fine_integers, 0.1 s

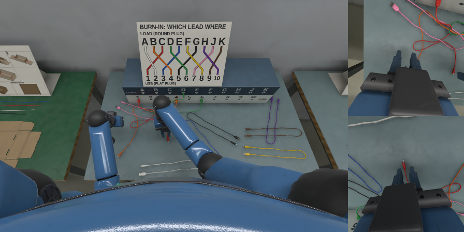R 413 43 64, -22 -4 -97, -18 98 0, 21. L 456 286 105, 37 -1 -93, 0 -100 1, 26. Base. Head 0 62. Camera 94 0 863, 47 0 -88, 0 -100 0
41297,4265,6378,2680,-29024,311,2055,45622,28619,10524,30767,-12,5969,2633,0,0,0,9,10815

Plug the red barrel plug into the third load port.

41313,3868,4550,2553,-29033,297,2055,45647,28636,10500,30766,-11,5962,2633,1,12,2,-9,10814
